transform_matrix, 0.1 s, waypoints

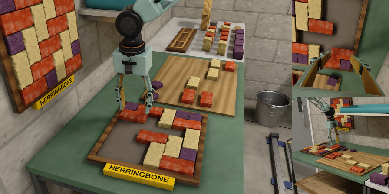R 925 69 75, 0 -7 -100, 100 5 0, 91. Base. Camera 621 846 622, 27 -81 -52, -95 -32 1
matrix: -0.054 0.999 0.005 0.925 0.996 0.054 -0.071 0.069 -0.071 0.001 -0.997 0.075; gripper: 0.091
base: 0.000 0.000 0.000

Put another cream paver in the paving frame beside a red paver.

matrix: -0.059 0.998 0.001 0.891 0.996 0.059 -0.072 0.054 -0.072 -0.003 -0.997 0.105; gripper: 0.066
